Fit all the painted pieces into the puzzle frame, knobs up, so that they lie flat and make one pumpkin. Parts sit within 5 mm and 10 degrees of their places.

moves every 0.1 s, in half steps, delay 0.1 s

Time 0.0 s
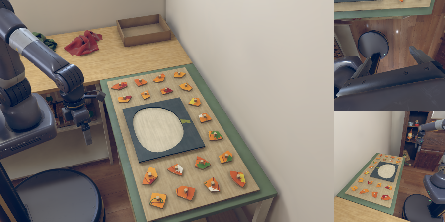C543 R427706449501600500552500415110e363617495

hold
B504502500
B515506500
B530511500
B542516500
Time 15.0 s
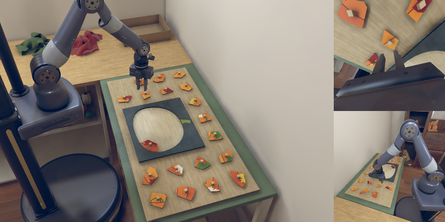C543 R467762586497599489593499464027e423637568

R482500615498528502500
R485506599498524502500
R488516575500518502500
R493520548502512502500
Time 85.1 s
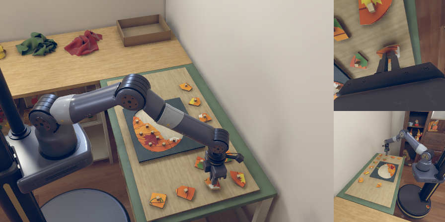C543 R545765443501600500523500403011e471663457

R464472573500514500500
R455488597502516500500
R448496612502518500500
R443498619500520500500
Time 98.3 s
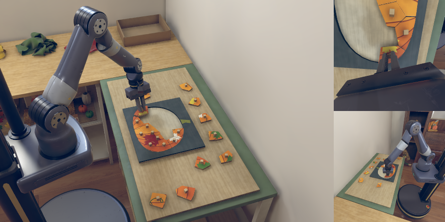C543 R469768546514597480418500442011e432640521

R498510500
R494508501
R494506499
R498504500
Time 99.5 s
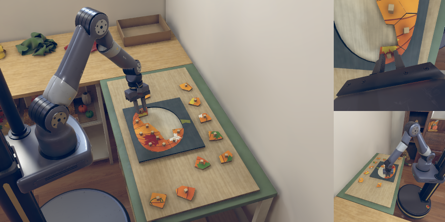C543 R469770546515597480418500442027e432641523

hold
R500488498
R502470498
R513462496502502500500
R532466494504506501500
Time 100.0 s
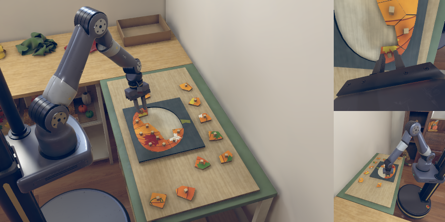C543 R469768546515597480418500442027e431640521

R557478490506510503500
R583490489505514505500
R604496489507518505500
R616498488511522506500
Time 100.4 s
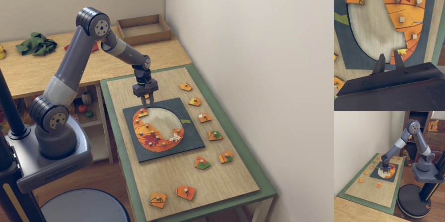C543 R484762545510598483414500450027e440642516

R621500486511522504500
R623500485511522504500
R623498487511520504500
R625498487512520502500
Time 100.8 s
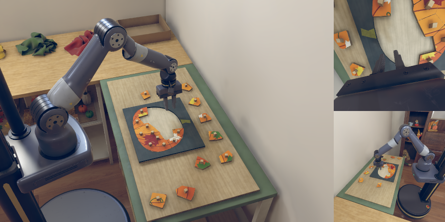C543 R510762542504599490406500465027e455653511

R618498488510520502500
R612500487510520500500
R598506490510518500500
R575514492508514500500
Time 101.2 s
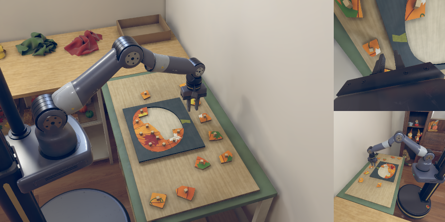C543 R536763540501600497402500479027e467670507

R548520495504508499500
R525520497502504498500
R510516500
hold
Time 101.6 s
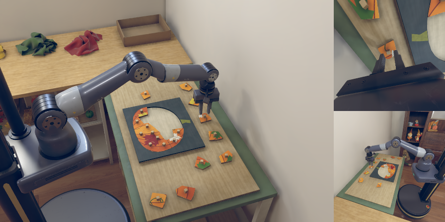C543 R544767539500600500401500484027e471679507

hold
hold
hold
hold
hold
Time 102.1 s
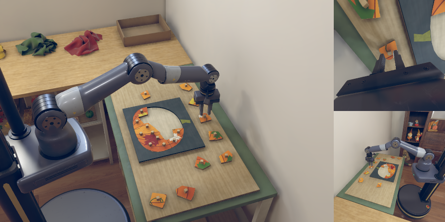C543 R545768539500600501401501484027e472680507

R498498500
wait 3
R498510498
R496524497
R498526498
R498516500
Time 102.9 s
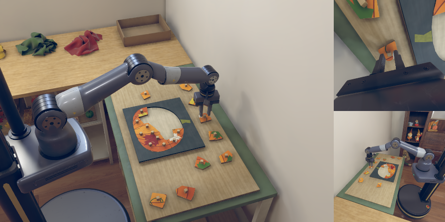C543 R545770539500600501401500484027e472681507

R498506500
hold
hold
R498500498500500500473
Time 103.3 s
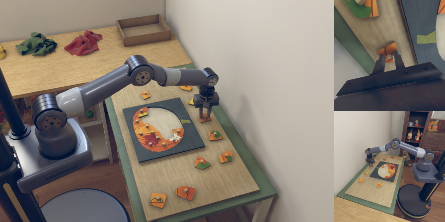C543 R545773539500600501401501484027e472682507

hold
hold
hold
hold
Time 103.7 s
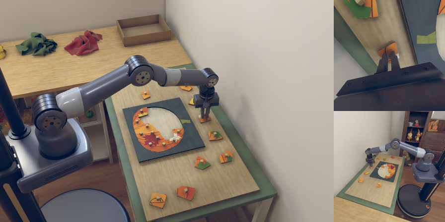C543 R545773539500600501401500484011e472683507

hold
R498482500
R496454499500498500500
R493440497500488500500
R487444491500476500500
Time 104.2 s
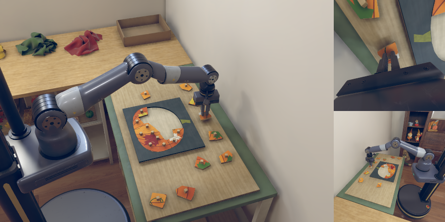C543 R544767539501600501402501483011e471680507

R478462486500460500500
R470480478500444500500
R464494475500430500500
R460498474500422502500
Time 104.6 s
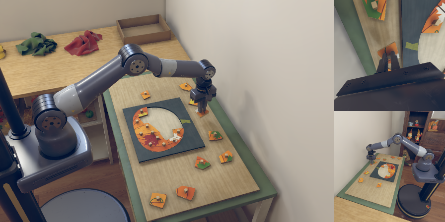C543 R538760535501600501417501444011e467666504

R460498474500420502500
R459498472500420500500
R459498472500420500500
R458498474500418500500
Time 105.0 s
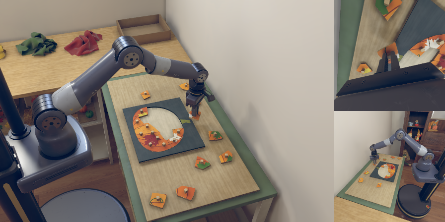C543 R531760530501600501456501410011e464659502

R460498474500420500500
R461498472500420500500
R459498472500418500500
R459498472500420500500
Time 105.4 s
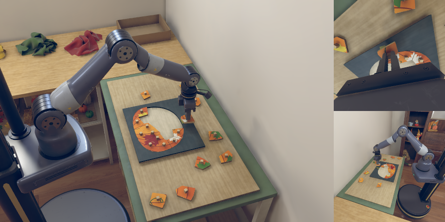C543 R521760524501600501523501403011e459650498

R459498472500420500500
R461498472500420502500
R460498474500420502500
R458498474500418500500
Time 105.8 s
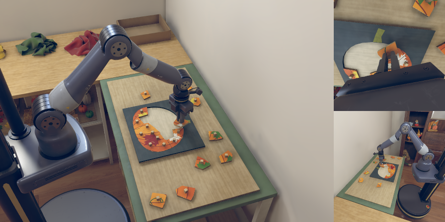C543 R514760518500600501569501427011e456645496

R458498474500420500500
R461498472500420500500
R464502475500426500500
R468504478500436500500
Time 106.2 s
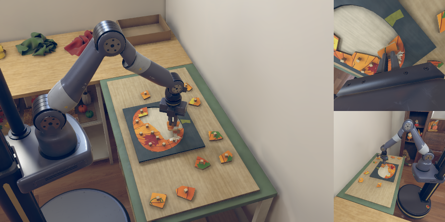C543 R506760513500600501598500478011e451640493

R473512483500448500500
R482522488500464500500
R489528492500478500500
R495524495500490500500
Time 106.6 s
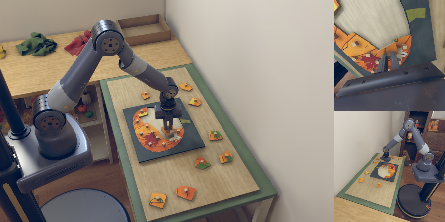C543 R501764510500600501599500512011e450639492

R496516497
hold
hold
hold
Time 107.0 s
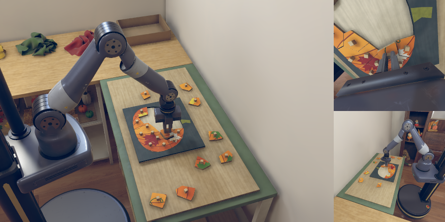C543 R501767509500600501599500515011e452641492

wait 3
R498502500
R498508500500502498500
R498510500
R498510500500502500500
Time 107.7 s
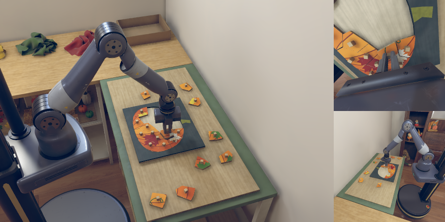C543 R500769509501600501599499514011e453641493

R498508498
R499508496
R498506498
R498506498
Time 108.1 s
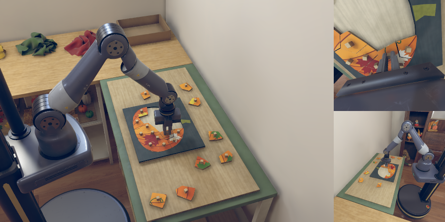C543 R500771509501600501599499513011e454642493

hold
hold
hold
R498500500500500500516
hold
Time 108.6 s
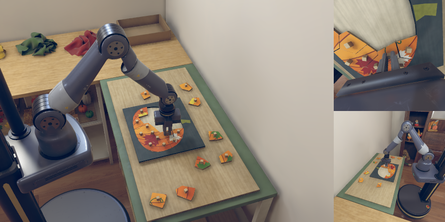C543 R500771509501600501599499513012e454643493

hold
hold
hold
hold
R500488500
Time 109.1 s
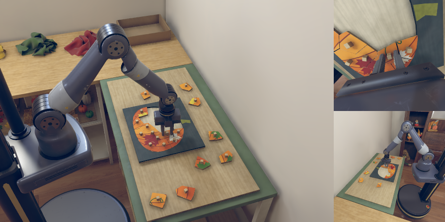C543 R500771509500600501599499513027e454643493

R500468502
R506458511502506500500
R514462523502512500500
R526474544502522500500
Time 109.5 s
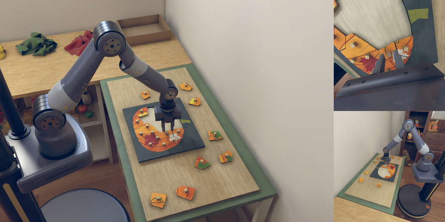C543 R501765511500600502599499510027e452640492

R539486564504532499500
R550496581506540499500
R556500592508546500500
R557500596508548500500
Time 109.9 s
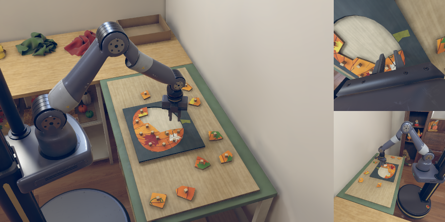C543 R512762528501600506598500480027e454646500

R557498596507548497500
R557498596507548497500
R557498596507548495500
R556500592507548495500
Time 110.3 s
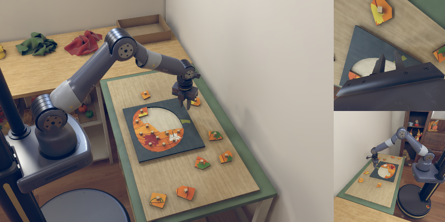C543 R524762550505599509585500447027e459658510

R553500587507544495500
R545504574505538495500
R536514558503530494500
R523520537503520496500
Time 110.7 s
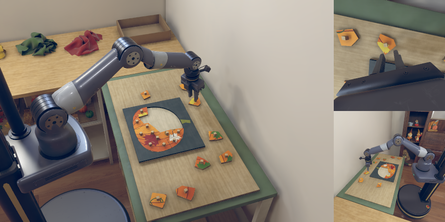C543 R534764566511599510566500425027e462672518

R513520519502510498500
R505514507
hold
hold
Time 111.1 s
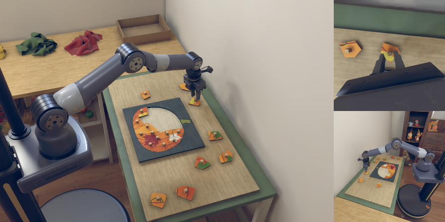C543 R536767569512599510563501422027e463677520

hold
R500512500
R500526502
R500526502
R500514500
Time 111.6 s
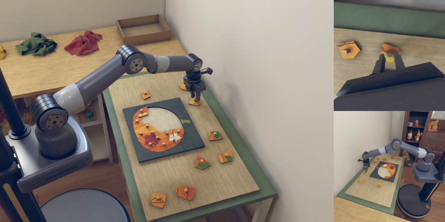C543 R536771570512599510563501422027e464680520

R498508498
R498502498500502500500
hold
hold
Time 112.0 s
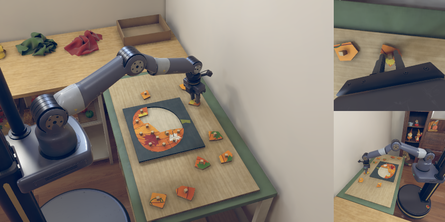C543 R536773570512599510562500422027e464681521

R500498498500500500473
hold
hold
hold
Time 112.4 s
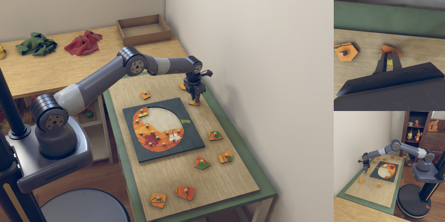C543 R536773570512599510562500422012e464681520

hold
hold
R498492498
R494468497
R491444496500502500500
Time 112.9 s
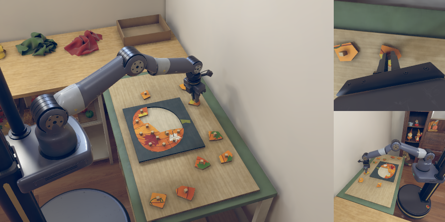C543 R536772570512599510562500422011e464679520

R476440487500508500500
R458452476500512500500
R434470461500518500500
R416488451500526500500
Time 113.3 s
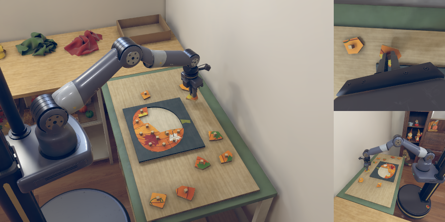C543 R531762567512599509558500419011e460667518

R403496445500530500500
R397498442500530502500
R394498439500532502500
R392500439500532502500
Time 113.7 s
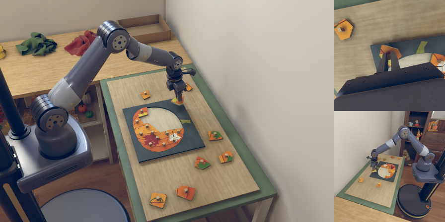C543 R512760556514599507540501408011e450649513

R394500439500532502500
R397500442500530502500
R408502448500526502500
R425508455500522502500
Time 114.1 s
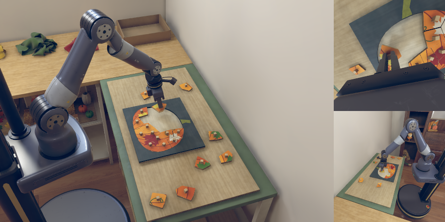C543 R489760543515599504517501402011e438636508

R443520467500518502500
R463528479500512500500
R480528488
R491522492500502500500
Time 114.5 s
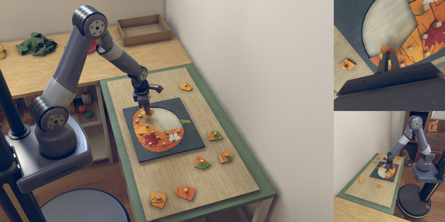C543 R476765536515599502503501400011e435634508

R498512498
hold
hold
R498498498
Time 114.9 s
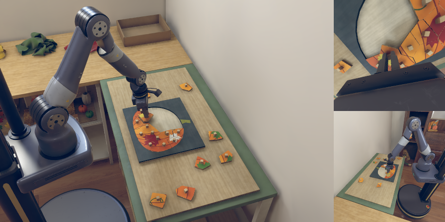C543 R476767536515599502503501400011e436635509

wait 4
R502502498500502500500
R504504499500504500500
R502504498
R500504498
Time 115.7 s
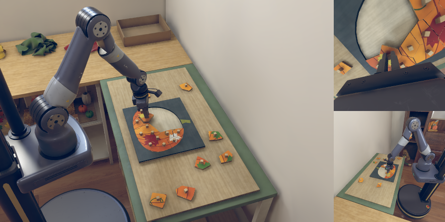C543 R476768536515599501501501400011e437635509

R500506498
R500508500
R496508499
R494508499
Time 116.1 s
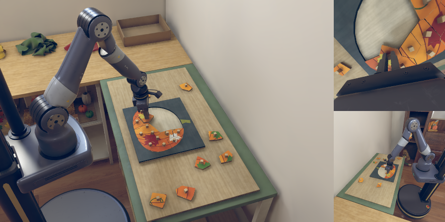C543 R476770536515599501501501400011e437636510

R494506497
R496504497
R498502498
R498502498
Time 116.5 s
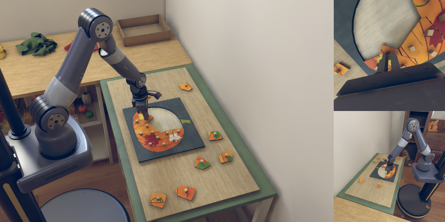C543 R476771536515599501501501400011e438637511

hold
hold
R498500498500500500516
hold
hold
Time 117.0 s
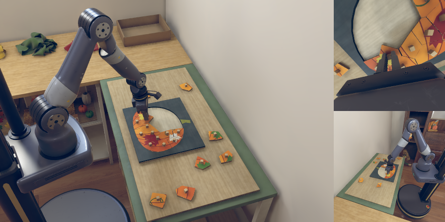C543 R475771535515599501501501400018e438637511

hold
R500488498
R500468498
R501458486
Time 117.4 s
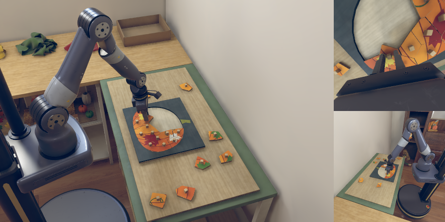C543 R475769535515599501501501400027e437637510

R504462470500498500500
R507474444500496502500
R511488421499496504500
R513496399499496504500
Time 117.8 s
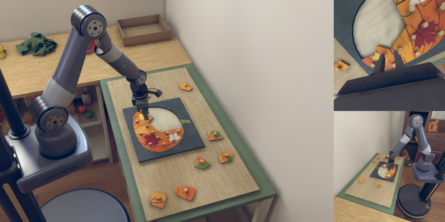C543 R477763524514599501503501400027e435630501

R515498389499494504500
R514498383499492504500
R517500381499492504500
R517500381499494504500
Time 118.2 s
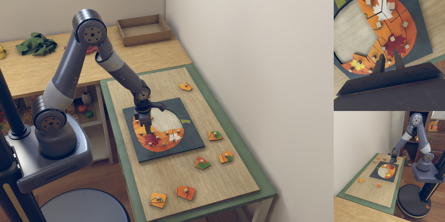C543 R481762499510599502509501400027e438628487

R516498383499494504500
R517498381497494504500
R516500383497494504500
R516500383497492506500
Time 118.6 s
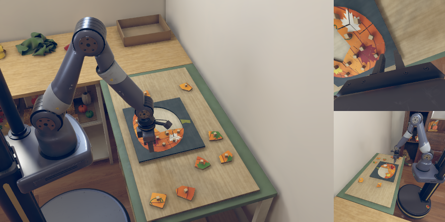C543 R485762474508600502513501401027e441629472

R517500381497492506500
R517500381497494504500
R517500381499494504500
R515498387499494504500
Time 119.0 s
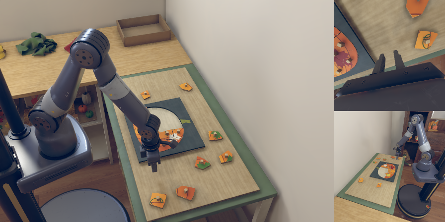C543 R488762448504600502518501402027e443631458

R515500391497494504500
R514506407497494504500
R510518429497496504500
R507524454
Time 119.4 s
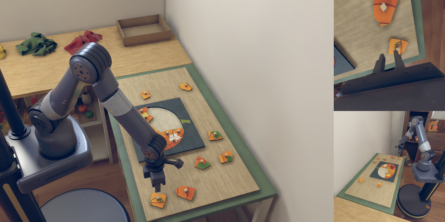C543 R491764428501600501522501402027e446636447

R503522476498498502500
R502514490
R500506498
hold
